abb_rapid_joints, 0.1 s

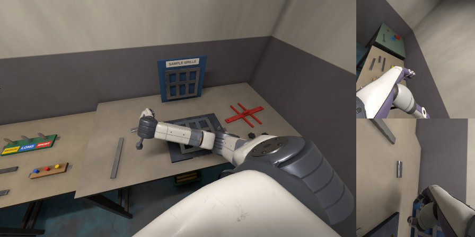R joints 28 28 -46 105 -14 -86 11, 582 -238 88, 21 -69 -70, 96 29 1, 23, tips 14 21 125, 15 73 125, 6 44 74, -10 40 66, -21 39 59. L joints 44 25 -22 135 2 -97 130, 572 183 462, 85 -51 -10, -48 -85 20, 96, tips 15 12 123, 21 -106 124, 4 -106 125, -13 -107 122, -28 -104 102. Torso joints 784. Base. Head -37 48. Camera 113 -47 644, 54 -40 -74, -60 -80 0
T_ROB_R: MoveAbsJ [28.3,28.1,-45.5,105.4,-13.7,-86.1,11.0], vmax, fine, tool0;
T_ROB_R: g_MoveTo 22.6;
T_ROB_R: Set_thumb [14.5,20.6,124.6];
T_ROB_R: Set_index [15.0,72.7,125.1];
T_ROB_R: Set_middle [6.2,43.9,73.8];
T_ROB_R: Set_ring [-10.2,40.0,66.0];
T_ROB_R: Set_little [-21.2,39.1,59.5];
T_ROB_L: MoveAbsJ [44.2,25.5,-22.3,135.1,1.6,-97.2,129.6], vmax, fine, tool0;
T_ROB_L: g_MoveTo 96.0;
T_ROB_L: Set_thumb [15.0,12.0,123.1];
T_ROB_L: Set_index [21.1,-105.6,124.2];
T_ROB_L: Set_middle [4.0,-106.2,125.3];
T_ROB_L: Set_ring [-12.6,-106.9,121.5];
T_ROB_L: Set_little [-28.1,-104.4,102.2];
Set_torso [784.3];
Set_base [0.0,0.0,0.0];
Set_head [-36.7,47.9];

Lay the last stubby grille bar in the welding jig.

T_ROB_R: MoveAbsJ [33.9,18.1,-47.2,94.2,-19.2,-93.4,15.7], vmax, fine, tool0;
T_ROB_R: g_MoveTo 21.5;
T_ROB_R: Set_thumb [14.6,21.2,124.6];
T_ROB_R: Set_index [14.8,72.8,125.0];
T_ROB_R: Set_middle [6.3,44.2,73.4];
T_ROB_R: Set_ring [-10.2,39.9,65.9];
T_ROB_R: Set_little [-21.2,39.6,59.0];
T_ROB_L: MoveAbsJ [44.1,25.5,-22.2,135.1,1.6,-97.0,129.6], vmax, fine, tool0;
Set_base [-0.2,0.1,0.0];
Set_head [-36.6,47.9];
